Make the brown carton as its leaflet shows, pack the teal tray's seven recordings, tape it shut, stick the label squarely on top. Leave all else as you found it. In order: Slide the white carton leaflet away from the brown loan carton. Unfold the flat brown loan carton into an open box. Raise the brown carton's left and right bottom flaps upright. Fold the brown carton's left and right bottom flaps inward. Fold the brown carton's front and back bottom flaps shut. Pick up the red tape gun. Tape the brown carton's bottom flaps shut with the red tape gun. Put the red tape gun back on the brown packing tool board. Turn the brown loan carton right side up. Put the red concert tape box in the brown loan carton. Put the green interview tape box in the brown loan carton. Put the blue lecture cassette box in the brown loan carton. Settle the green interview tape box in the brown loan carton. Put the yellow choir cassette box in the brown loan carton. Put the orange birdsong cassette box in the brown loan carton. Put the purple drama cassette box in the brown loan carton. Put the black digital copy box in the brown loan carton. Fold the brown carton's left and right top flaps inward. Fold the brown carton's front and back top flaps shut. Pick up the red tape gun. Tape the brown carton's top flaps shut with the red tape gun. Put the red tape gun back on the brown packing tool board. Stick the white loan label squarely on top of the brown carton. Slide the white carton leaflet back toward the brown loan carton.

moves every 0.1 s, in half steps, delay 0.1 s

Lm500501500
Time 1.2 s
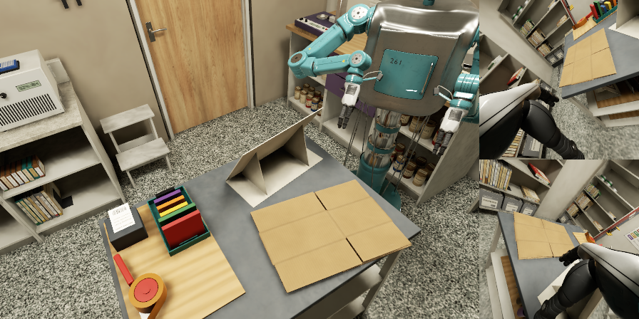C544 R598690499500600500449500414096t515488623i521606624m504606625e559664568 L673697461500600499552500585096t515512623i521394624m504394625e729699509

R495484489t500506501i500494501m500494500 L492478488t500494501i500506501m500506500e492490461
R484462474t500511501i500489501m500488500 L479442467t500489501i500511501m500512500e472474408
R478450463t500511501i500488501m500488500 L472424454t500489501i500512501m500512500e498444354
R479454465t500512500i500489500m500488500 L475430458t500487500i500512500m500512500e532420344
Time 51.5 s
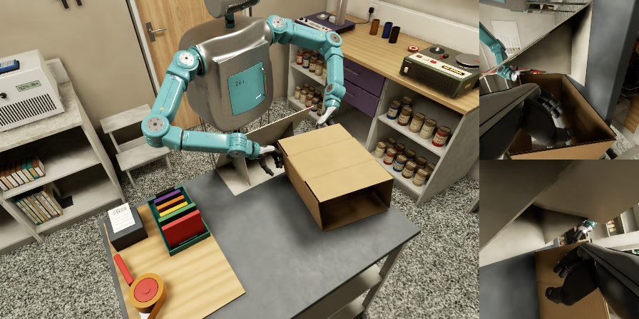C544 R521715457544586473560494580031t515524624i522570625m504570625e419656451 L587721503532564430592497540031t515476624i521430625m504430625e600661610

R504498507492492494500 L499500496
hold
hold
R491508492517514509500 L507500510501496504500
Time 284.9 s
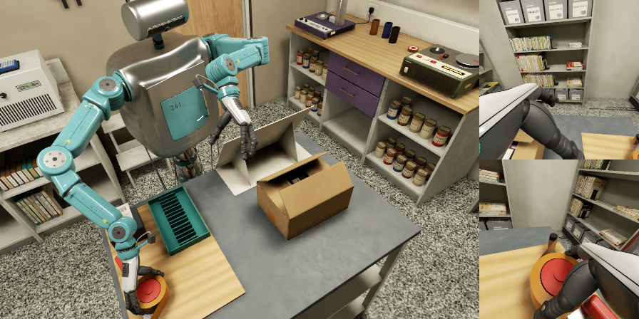C544 R415735347544590493467509406096t516490623i521609620m503609625e352651410 L485638403466581452418500558096t516512623i521396625m504394626e507617506

R499414498 L499500496502500499500
R501382496 L497500497
R500380500 L496498499e494486500
R500380500500498500500t499536502 L496500499e497484503
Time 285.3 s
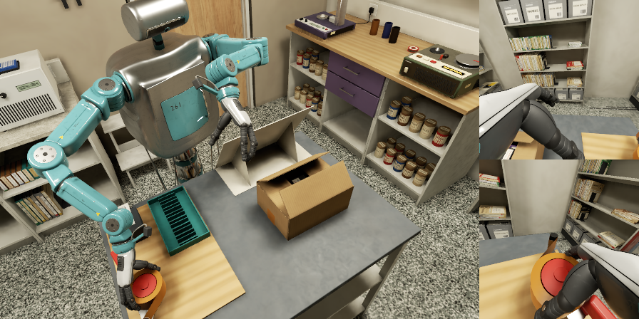C544 R415721347544590493467509406096t515490623i521610620m504609625e347646410 L485638402466581453418499558096t516512623i521396625m504394626e506617506

R502384499499494502500 L498500499501500498500e494486500
R507394502495482512500 L498500499e493490498
R512410507494466521500 L498500499502500499500
R517434509491454526500 L498498499
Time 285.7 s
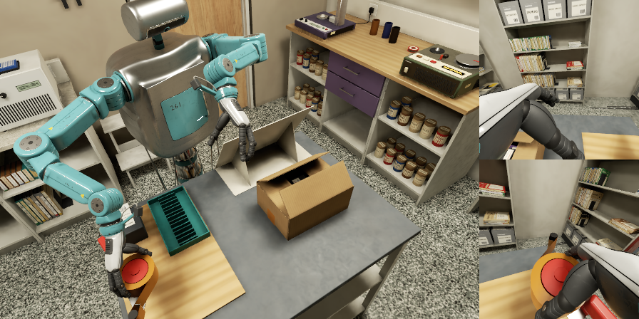C544 R415699347541591494472506404096t514490623i521610620m504609625e342639412 L484638402467582453418500558096t516512623i521396625m504394626e505614506

R518462511488446531500 L498500499502500499500
R518476511487444533500 L497500497
R516476510487444533500 L497500497
R513476509485444532500 L498500499502500499500
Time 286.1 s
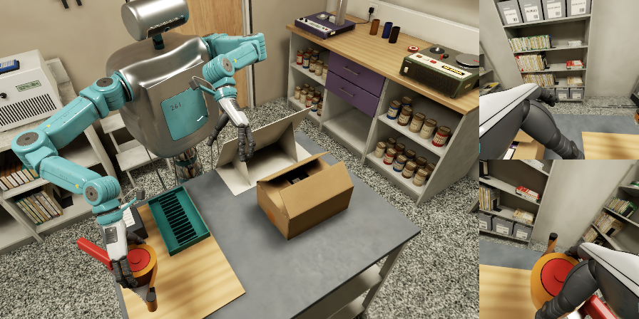C544 R418690349523597499508497400096t514490623i521610620m504609625e342637412 L483638401467583454418499558096t516512623i521396625m504394626e504613505

R511476509483442532500t501535503m500476502e505486496 L498500499
R511476507483442532500 L498500499501500498500
R508474506480444531500 L498500499
R507474504480444529500 L498498499
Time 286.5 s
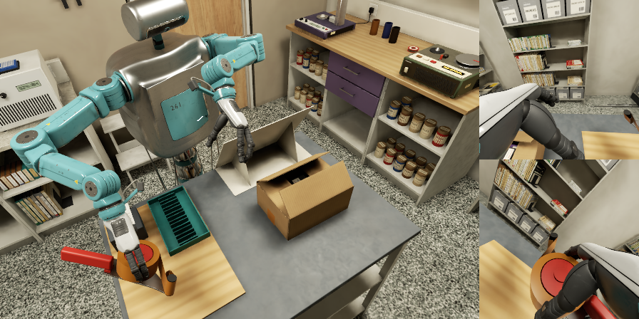C544 R420685351501600492548493413096t515489623i521609620m504609625e343635411 L483638401467583455418499558096t516512623i521396625m504394626e503613504

R507474502478444530500 L497498497502500499500
R506474500478446530500 L497500497
R506472498476446530500 L497500497
R507470496473446529500 L498500499502502499500
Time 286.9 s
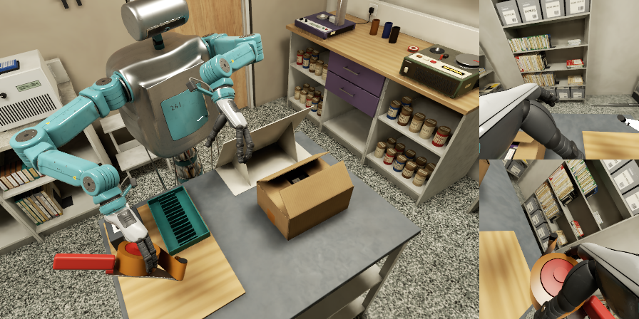C544 R421680350487596475579495439096t516489623i521609621m504608625e344634411 L482638400468584456418499558096t516512623i521396625m504394626e501613503

R507470496473446529500 L496500499
R507468496473446527500
R506468494471446528500 L498498499
R506466494468446526500 L497498497501500498500
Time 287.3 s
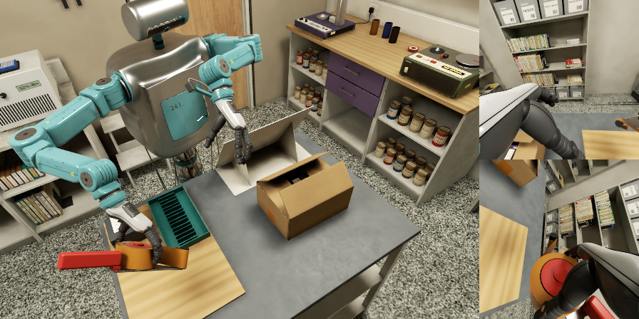C544 R422674348482586451596505474096t516489623i521609621m504608625e344633411 L482638400468584457419499559096t516512623i521396625m504394626e500613503

R506466494468446526500
R508464491468448526500 L498500499
R508464491466450525500t498536502i500482504e496490501 L498500499502500499500
R510462493463450524500e494490502 L498500499
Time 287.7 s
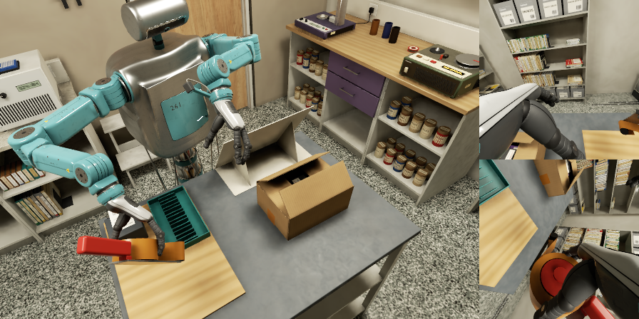C544 R424667346491569429597522509096t516489623i521609621m504608625e344632411 L481638399469585458419499559096t516512623i521396625m504394626e499613502

R508464493463448524500e492492502 L498500499
R508464493461450524500 L498500499
R508460493461452522500 L497500497501500498500
R509460495459452523500t498533502i499480505m500475501 L497500497
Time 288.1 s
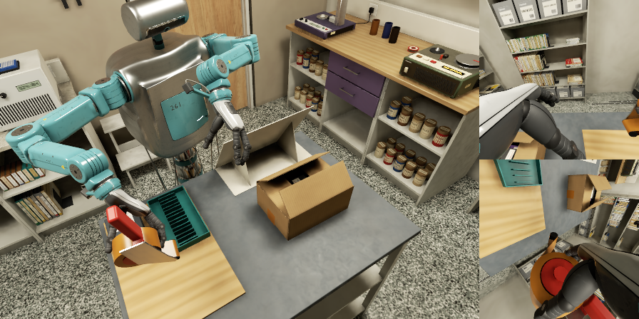C544 R427659343510548413583544534096t516491623i522610620m504609625e343630412 L481638399469585458419499559096t516512623i521396625m504394626e498613501

R506462494462454520500 L496500499
R505474496474470512500
hold
hold
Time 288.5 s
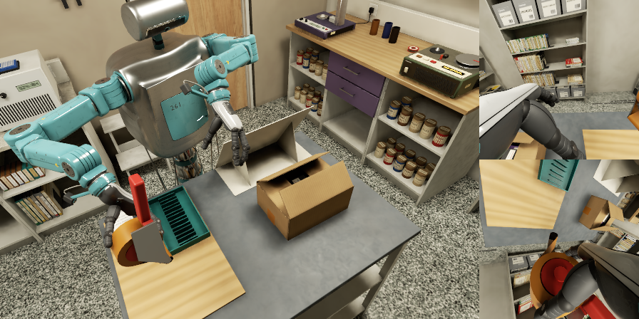C544 R429651342531529410564564543096t516491623i522610620m505609625e341630412 L480638398470586459419499559096t516512623i521396625m504394626e497612501

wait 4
R501498502
L501498502
hold
Rt498532502m499474501
hold
hold
B500502500
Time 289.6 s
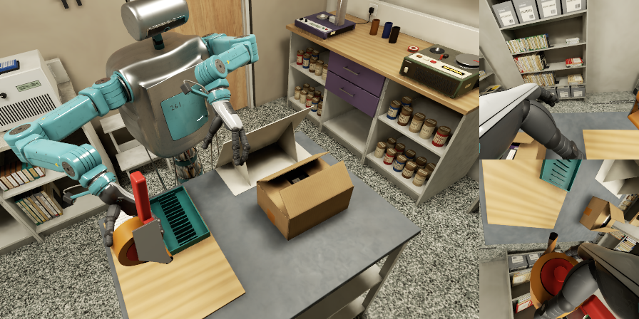C544 R429651342532528410564564542096t516491623i522610620m504609625e341630412 L480638398470586459419499559096t516512623i521396625m504394626e497612501

B502509499
B503518499
B505527498
B506536498
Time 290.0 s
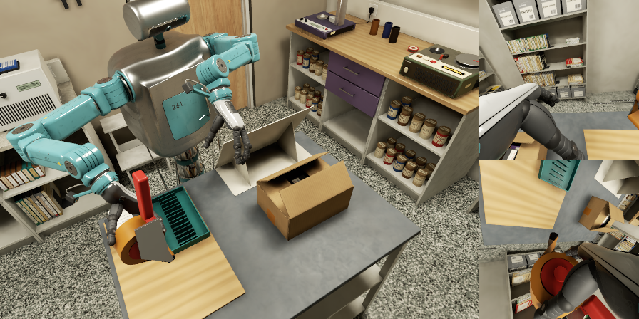C544 R431652344532529409564564542096t516491623i522610620m504609625e344630415 L482638400470586459419500559096t516512623i521396625m504394626e500612503

B508544497
B509550497
B510556496
Rt497531503i500480505m500473502 B511561496
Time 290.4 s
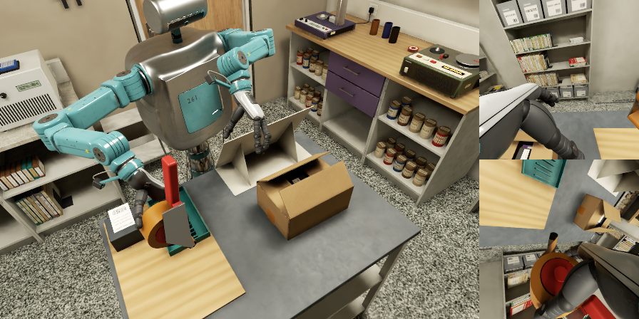C544 R445651355531528409564564542096t516491623i522610620m504609625e359630426 L497638410470586459420500559096t516512623i521396625m504394626e515612513

R501496504 B512564496
B512566496
B512567496
B512567496
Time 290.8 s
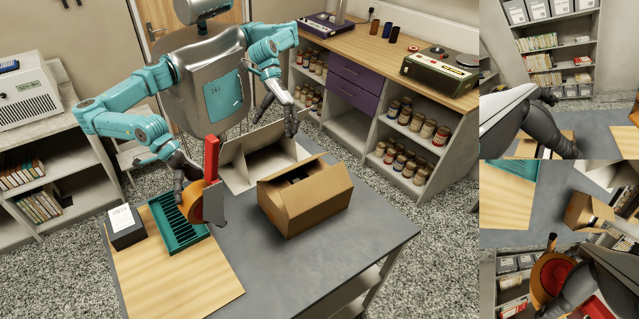C544 R464651369530528409565564541096t515489623i522609621m505608626e380630442 L516638423469586460420500560096t516512623i521396625m504394626e538612528

B512566496
B511563496
B510558496
B510552496
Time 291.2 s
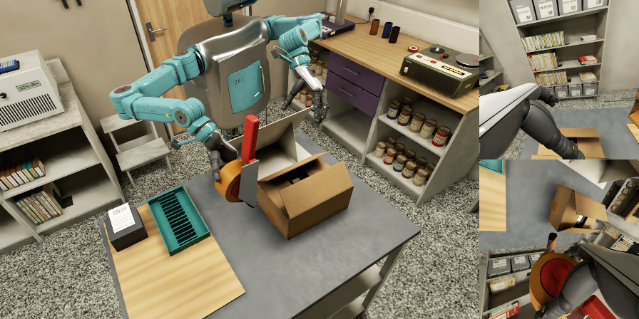C544 R486651385529528408565564540096t515489623i522608621m505608626e404630460 L539638439468586460421499561096t516512623i521396625m504394626e562612543

B509546497
Rt500533503i499482504m499475501 B507539498
B505531498
B504522498
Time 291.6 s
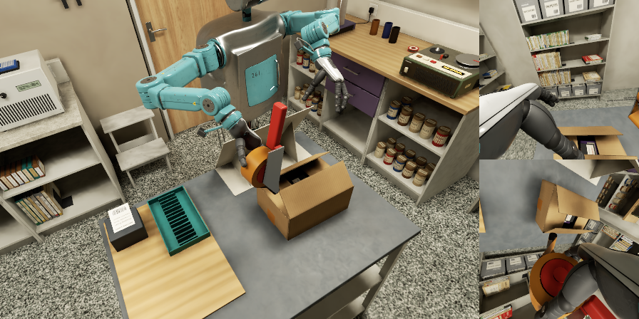C544 R505651398528528408566564540096t515489623i522608621m505608626e420630471 L559638451468586460422499562096t516512623i521396625m504394626e580612553

L496500499502500499500 B502513499
hold
hold
hold
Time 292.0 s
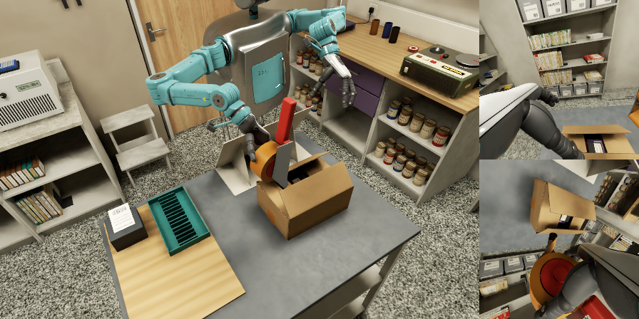C544 R510651402527528408566564539096t516489623i522609621m504608626e425630475 L564638455468586461422499562096t516512623i521396625m504394626e585612557

hold
hold
hold
hold
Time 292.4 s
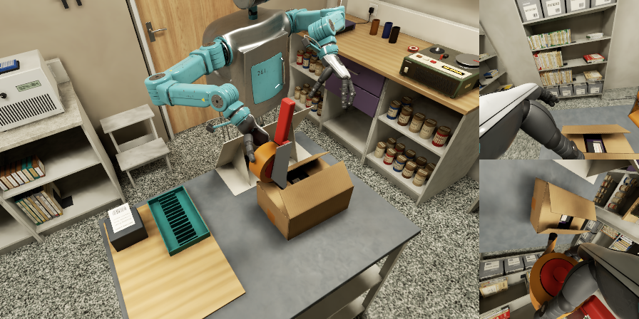C544 R510651401527528408566564539096t516489623i522609621m504608626e425630475 L563638455468586461422499562096t516512623i521396625m504394626e585612556

hold
B499494500
B496483500
B494474500
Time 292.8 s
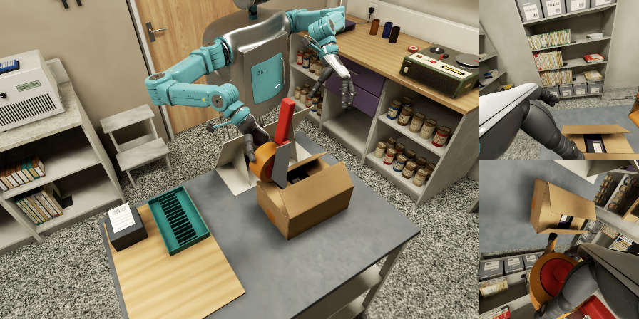C544 R509651401527528408566564539096t516489623i522609621m504608626e425630475 L563638455468586461422499562096t516512623i521396625m504394626e584612556

B494475500
B497485500
hold
hold
